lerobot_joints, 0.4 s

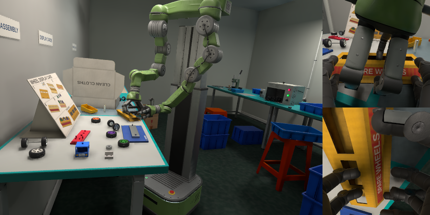R joints -14 -41 46 83 164 85 6, 375 -91 816, 24 20 -95, -93 33 -16, 45, tips 18 -30 130, 18 30 131, -18 30 131, -18 -31 131. L joints -82 -20 48 13 50 83 27, 349 -99 826, 95 -30 -8, -30 -95 0, 126, tips 18 74 147, 18 -74 147, -18 -74 147, -18 74 147. Torso joints 807. Base. Camera 1220 815 1159, -76 -61 -22, -64 76 9
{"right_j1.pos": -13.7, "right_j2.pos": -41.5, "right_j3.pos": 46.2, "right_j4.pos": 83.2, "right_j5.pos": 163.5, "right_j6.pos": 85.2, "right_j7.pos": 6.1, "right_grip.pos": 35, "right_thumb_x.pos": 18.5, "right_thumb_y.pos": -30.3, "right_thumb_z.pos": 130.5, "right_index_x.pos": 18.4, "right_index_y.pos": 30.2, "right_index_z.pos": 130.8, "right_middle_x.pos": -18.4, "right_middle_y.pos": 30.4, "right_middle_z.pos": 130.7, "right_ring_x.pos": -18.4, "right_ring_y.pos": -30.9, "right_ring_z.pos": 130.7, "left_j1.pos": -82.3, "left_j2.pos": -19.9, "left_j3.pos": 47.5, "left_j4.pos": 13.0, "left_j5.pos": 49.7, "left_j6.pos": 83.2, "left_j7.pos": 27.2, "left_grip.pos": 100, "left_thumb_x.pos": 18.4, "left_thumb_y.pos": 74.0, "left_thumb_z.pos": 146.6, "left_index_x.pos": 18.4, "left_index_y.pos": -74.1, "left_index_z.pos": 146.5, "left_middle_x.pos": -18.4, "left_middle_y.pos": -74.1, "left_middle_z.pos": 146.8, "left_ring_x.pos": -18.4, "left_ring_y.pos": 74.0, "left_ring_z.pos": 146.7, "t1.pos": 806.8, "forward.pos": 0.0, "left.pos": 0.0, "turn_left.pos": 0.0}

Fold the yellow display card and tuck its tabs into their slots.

{"right_j1.pos": -15.4, "right_j2.pos": -44.0, "right_j3.pos": 46.9, "right_j4.pos": 85.4, "right_j5.pos": 162.6, "right_j6.pos": 86.5, "right_j7.pos": 7.5, "right_grip.pos": 23, "right_thumb_x.pos": 17.7, "right_thumb_y.pos": -25.0, "right_thumb_z.pos": 128.5, "right_index_x.pos": 18.4, "right_index_y.pos": 29.8, "right_index_z.pos": 130.7, "right_middle_x.pos": -18.4, "right_middle_y.pos": 31.0, "right_middle_z.pos": 130.8, "right_ring_x.pos": -18.4, "right_ring_y.pos": -32.1, "right_ring_z.pos": 131.9, "left_j1.pos": -82.1, "left_j2.pos": -19.3, "left_j3.pos": 46.7, "left_j4.pos": 12.7, "left_j5.pos": 49.8, "left_j6.pos": 82.9, "left_j7.pos": 27.7, "left_grip.pos": 100, "left_thumb_x.pos": 18.4, "left_thumb_y.pos": 74.0, "left_thumb_z.pos": 146.6, "left_index_x.pos": 18.4, "left_index_y.pos": -74.1, "left_index_z.pos": 146.5, "left_middle_x.pos": -18.4, "left_middle_y.pos": -71.4, "left_middle_z.pos": 148.0, "left_ring_x.pos": -18.4, "left_ring_y.pos": 75.6, "left_ring_z.pos": 146.0, "t1.pos": 806.1, "forward.pos": 0.0, "left.pos": 0.0, "turn_left.pos": 0.0}
